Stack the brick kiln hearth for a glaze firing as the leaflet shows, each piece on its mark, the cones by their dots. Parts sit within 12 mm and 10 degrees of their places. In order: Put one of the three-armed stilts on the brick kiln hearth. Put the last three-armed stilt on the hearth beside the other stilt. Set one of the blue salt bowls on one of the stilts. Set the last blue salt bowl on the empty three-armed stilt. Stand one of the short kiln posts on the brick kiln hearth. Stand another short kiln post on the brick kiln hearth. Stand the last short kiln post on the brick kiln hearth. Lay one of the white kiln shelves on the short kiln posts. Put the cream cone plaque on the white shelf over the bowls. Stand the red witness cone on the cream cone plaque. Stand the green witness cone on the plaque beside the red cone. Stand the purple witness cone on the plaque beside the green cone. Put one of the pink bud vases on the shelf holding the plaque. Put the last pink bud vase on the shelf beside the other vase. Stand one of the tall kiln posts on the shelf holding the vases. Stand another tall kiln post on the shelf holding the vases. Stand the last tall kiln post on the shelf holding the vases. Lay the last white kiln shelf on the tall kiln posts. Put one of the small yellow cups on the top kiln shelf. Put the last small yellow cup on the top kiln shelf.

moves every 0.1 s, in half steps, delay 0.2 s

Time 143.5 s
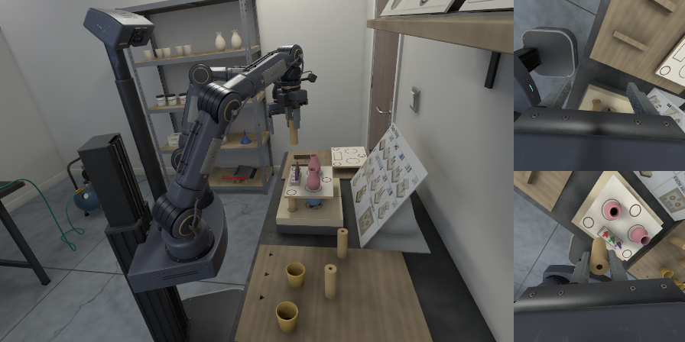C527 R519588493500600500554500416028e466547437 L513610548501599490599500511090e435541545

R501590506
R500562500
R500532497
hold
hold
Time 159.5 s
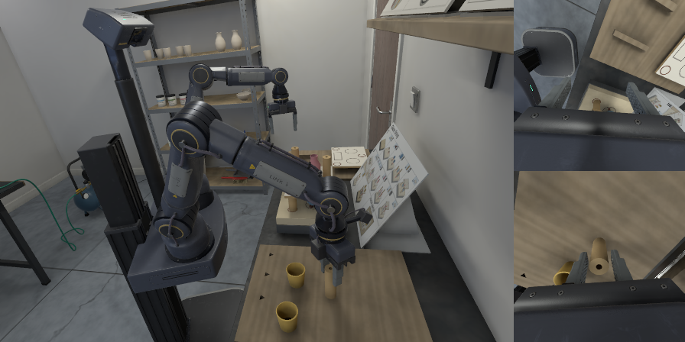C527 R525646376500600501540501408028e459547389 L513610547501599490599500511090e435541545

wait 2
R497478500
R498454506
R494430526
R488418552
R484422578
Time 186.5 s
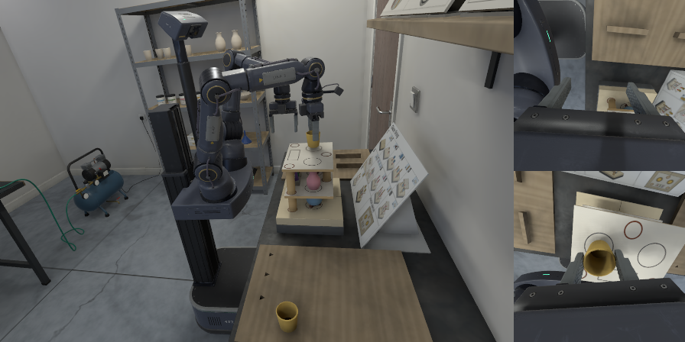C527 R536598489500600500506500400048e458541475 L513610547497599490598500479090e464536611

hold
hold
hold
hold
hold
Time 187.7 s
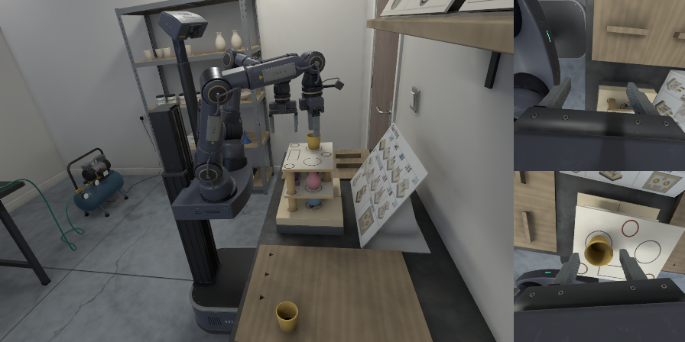C527 R536590488500600500506500400064e459541476 L513610547497599490598500479090e464536611

R465522390499518494500
R465544390499518494500
R466556388498518493500
R466554391498516493500
R465554392498516493500
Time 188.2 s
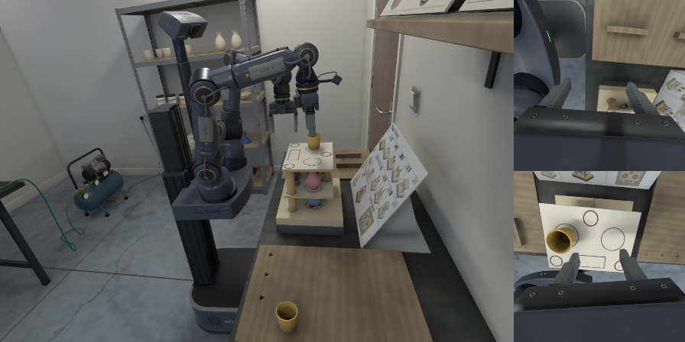C527 R529588464505600500492500400064e447540471 L513610547497599490598500479090e464536611

R466552394498516493500
R466554391498518493500
R466554394498518493500
R466554394498516493500
R466552394498516493500
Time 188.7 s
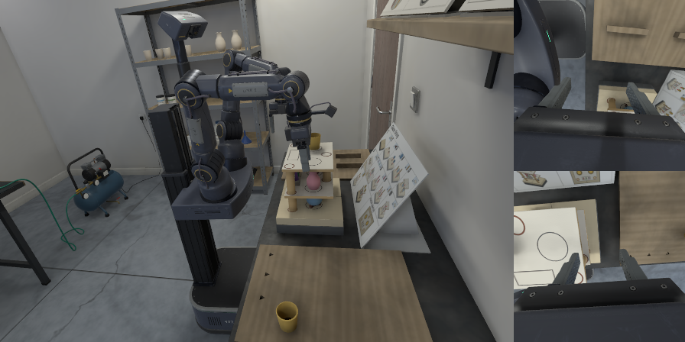C527 R521601438510599498479500402064e443540469 L513610547497599490598500479090e464536611

R465552392496516492500
R466554394495516493500
R466554394495518493500
R466554391497518495500
R465554390497516495500
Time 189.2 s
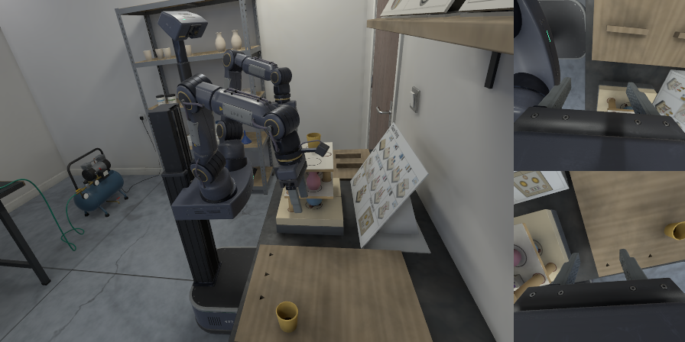C527 R513616409515599494465500406064e446543464 L513610547497599490598500479090e464536611

R466552394495516493500
R466552394495518493500
R466552394495516493500
R467552396495516493500
R469548403495516493500
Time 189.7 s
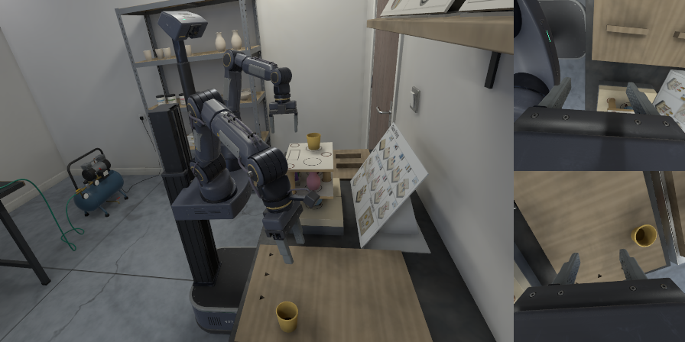C527 R503632377519597489449500414064e456556448 L513610547497599490598500479090e464536611

R476536423495512496500
R484524447497508497500
R494508476
hold
R500498503498500499500
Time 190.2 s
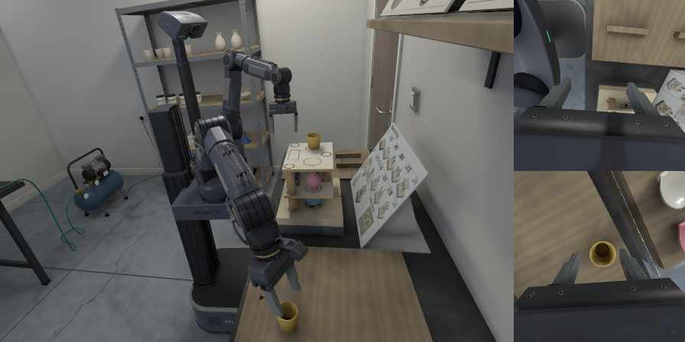C527 R497643356521596484440500420064e458568437 L513610547497599490598500479090e464536611

R499498504
hold
R499498502
R500512503
R499528504
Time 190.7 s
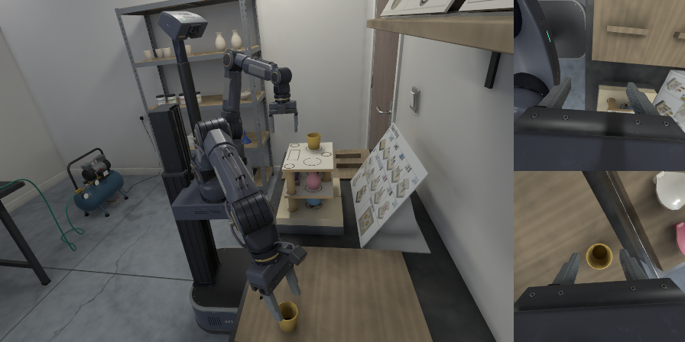C527 R497643356522596483440500420064e457567438 L513610547497599490598500479090e464536611

R499538504
R499536502
R499528502
R499518504
R499508504
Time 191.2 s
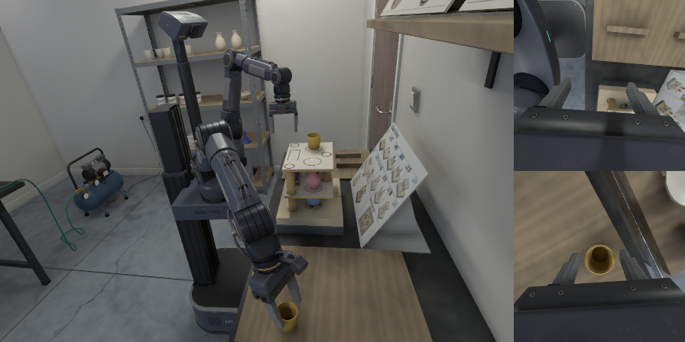C527 R497651356522596483440500420064e458570436 L513610547497599490598500479090e464536611

hold
hold
R499498502500500500474
hold
hold
R497496503
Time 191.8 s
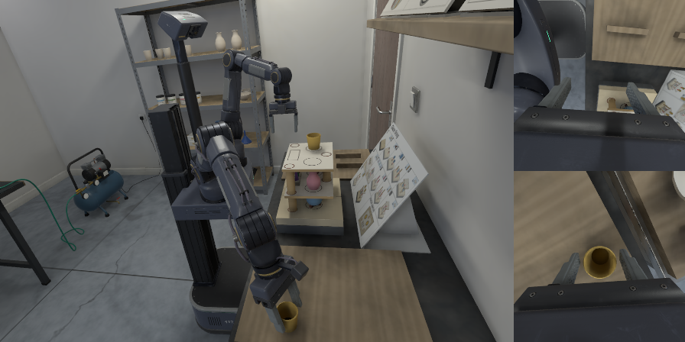C527 R497653356522596484440500420062e458570436 L513610547497599490598500479090e464536611

hold
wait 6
R497496503
hold
hold
hold
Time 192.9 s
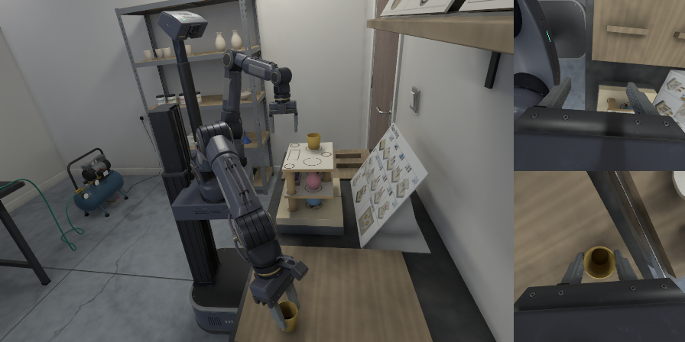C527 R497653357522596484440500420047e458570436 L513610547497599490598500479090e464536611

R499476504
R501450506
R501416511
R503398521
R511388540
R517396558500498500500
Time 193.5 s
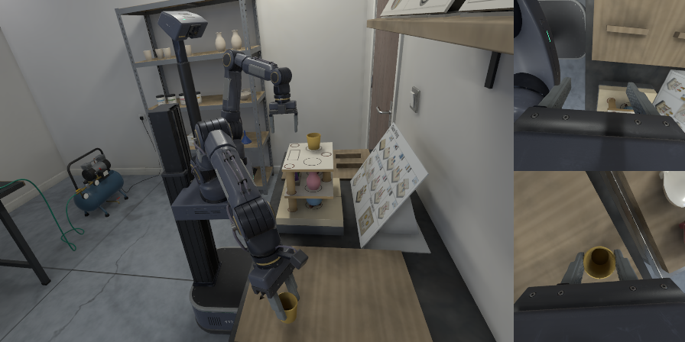C527 R497641358522596483440500420047e457564440 L513610547497599490598500479090e464536611

R523406579500496500500
R527424593500494500500
R531442604501494498500
R533452611501494498500
R534458612502494501500
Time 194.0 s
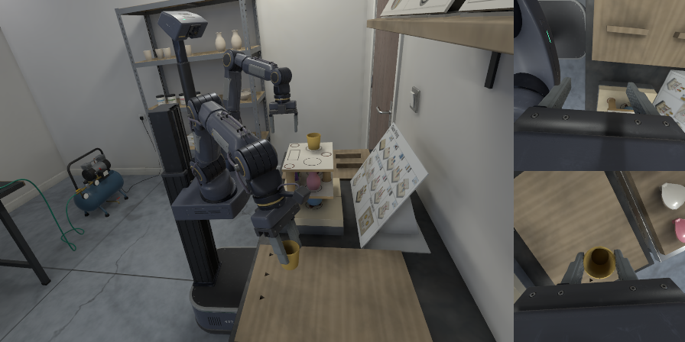C527 R504617376523596483443499418047e451548456 L513610547497599490598501479090e464536611

R536460613502494501500
R534460615
R533458614500496500500
R534458615500494500500
R536460613500494500500
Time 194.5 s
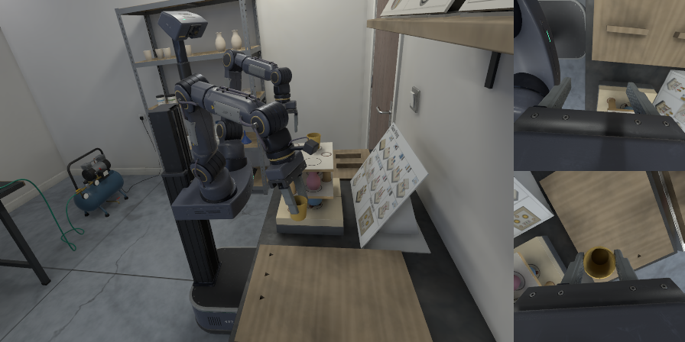C527 R513606406523596485446500416047e440540468 L513610547497599490598501479090e464536611

R536460613501494498500
R534460612501494498500
R534460615502494501500
R534462615502494501500
R534472609500494500500
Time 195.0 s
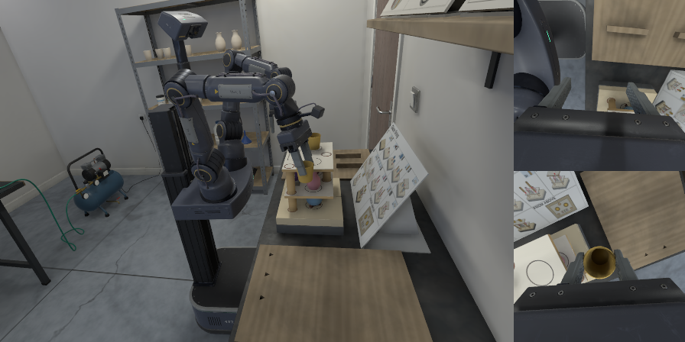C527 R522596435524596486451500413047e435538472 L513610547497599490598500479090e464536611

R532484608500494500500
R522504576
R512520544
R505518519501498498500
hold
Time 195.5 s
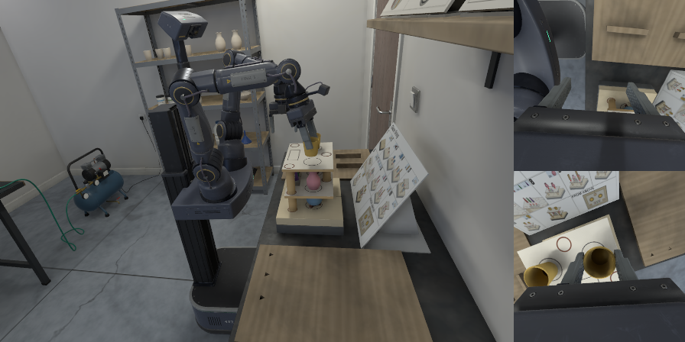C527 R530592459524596487454499411047e438538472 L513610547497599490598500479090e464536611

hold
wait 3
R497498500
hold
hold
hold
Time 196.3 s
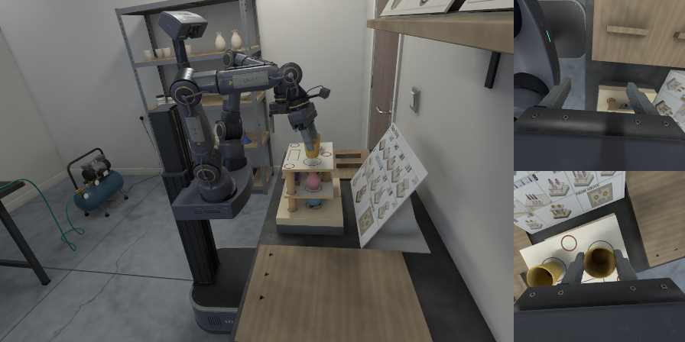C527 R531594461525596487455500411047e438538472 L513610547497599490598500479090e464536611

R497512500
R497522500
R497522500
R496514502500500500517
hold
hold
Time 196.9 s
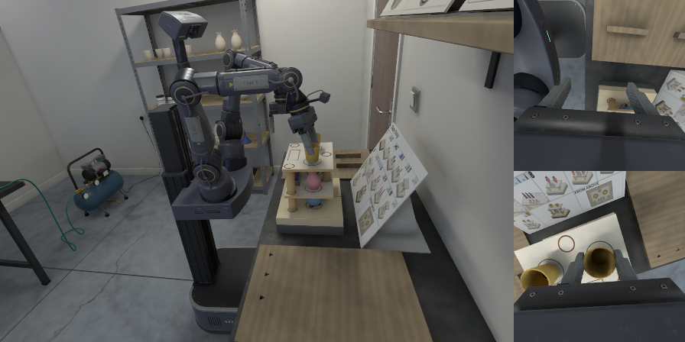C527 R531598461525596487455500411047e438538472 L513610547497599490598500479090e464536611

R499498502
hold
hold
hold
hold
R499478502
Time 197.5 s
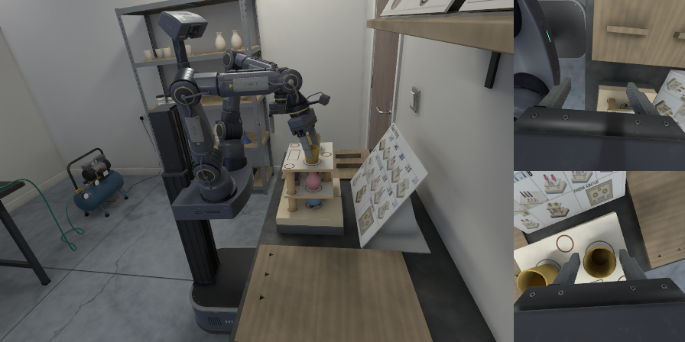C527 R531599461525596487455500411064e438538472 L513610547497599490598500479090e464536611

R497456500
R490430499
R478420495
R444444482
R409484468
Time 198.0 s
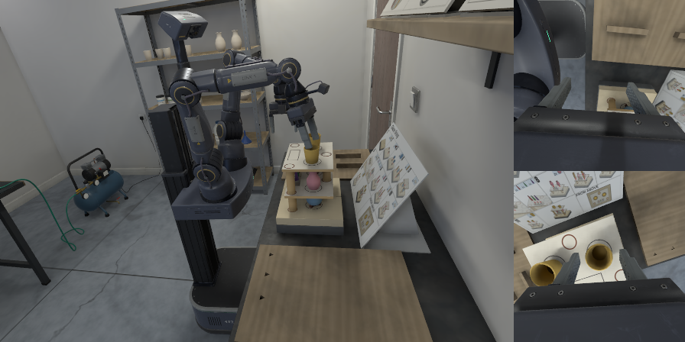C527 R529586460525596487455500411064e436538472 L513610547497599490598500479090e464536611

R388506459
R390512460
R390514460
R393514460e416514532
R390514460
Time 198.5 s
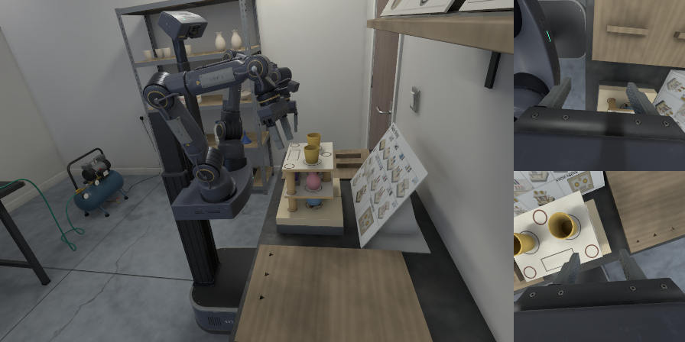C527 R503587450525596487455500411064e413540475 L513610547497599490598501479090e464536611

R390514460
R393512463
R403510466
R427508475
R450506482
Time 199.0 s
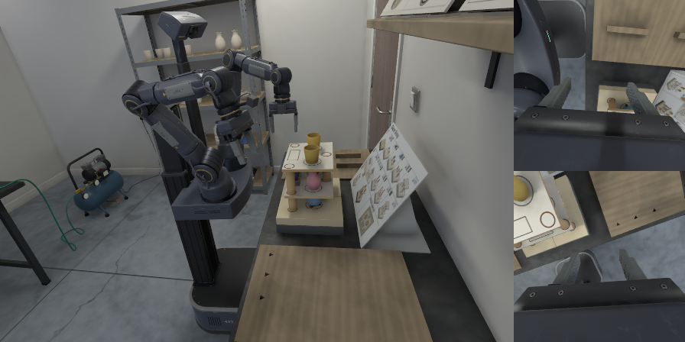C527 R476590440525596488455500411064e393546484 L513610547497599490598500479090e464536611

R474502491
hold
hold
hold
hold
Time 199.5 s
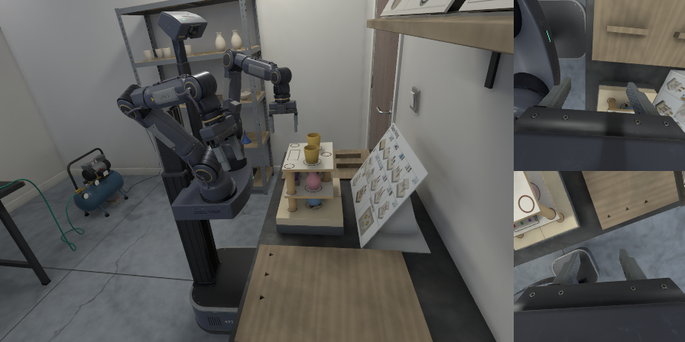C527 R469591437525596488455500411064e389547486 L513610547497599490598500479090e464536611

hold
hold
hold
hold
hold
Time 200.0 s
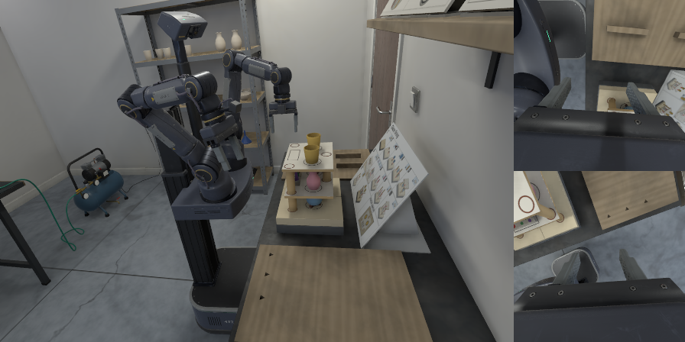C527 R469591437525596487455500411064e389547486 L513610547497599490598500479090e464536611

hold
hold
hold
hold
hold
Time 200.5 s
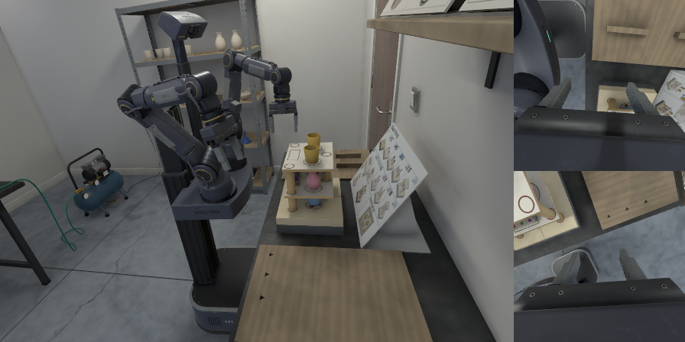C527 R469591437525596487455500411064e389547486 L513610547497599490598500479090e464536611

done
